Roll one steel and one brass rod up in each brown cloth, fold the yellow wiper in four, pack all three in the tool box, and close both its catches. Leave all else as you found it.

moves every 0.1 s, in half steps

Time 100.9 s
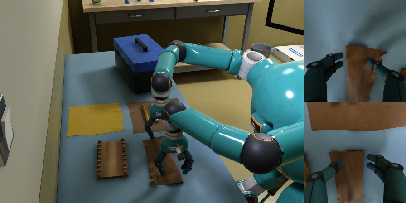C531 R509687503502600500598498519057t500462646i512536647m488536647e526628575 L517688453502600500402502481057t500538646i512463647m488463647e563621394

R502522500 L498522498
R502522498 L498520498
R502520498 L498520500
R500514500 L498514500
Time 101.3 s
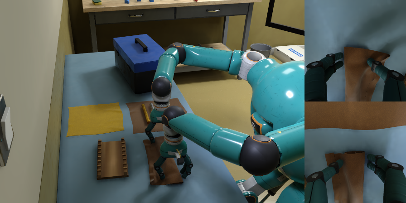C531 R510692503502600500598498519057t500462646i512536647m488536647e526631575 L517693453502600500402502481057t500538646i512463647m488463647e562622394

R500510500 L500510500
hold
Rt500499500
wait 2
Rt500505500i500495500m500495500 Lt500495500i500505500m500505500
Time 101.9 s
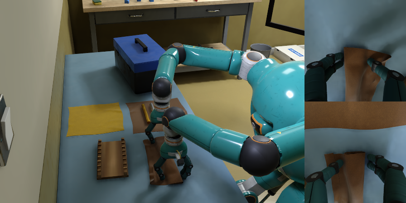C531 R510693503501600500598499519057t500462645i512536647m488536647e526631575 L517694453501600500402501481057t500538646i512463647m488463647e562623394

hold
Ri500495500m500495500 Lt500495500i500505500m500505500
Rt500505500i500495500m500495500 Lt500495500i500505500m500505500
Rt500505500i500495500m500495500 Lt500495500i500505500m500505500
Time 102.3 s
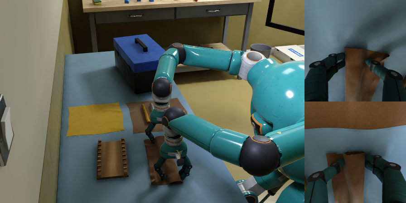C531 R509693503501600500598499519047t500466645i512531647m488530647e526631575 L517694453501600500402501481047t500533646i512469647m488469647e562623394

Rt500505500i500494500m500495500 Lt500495500i500505500m500505500
Rt500505500i500494500m500495500 Lt500495500i500505500m500505500
Rt500505500i500494500m500495500 Lt500495500i500505500m500505500
Rt500505500i500494500m500495500 Lt500495500i500505500m500505500
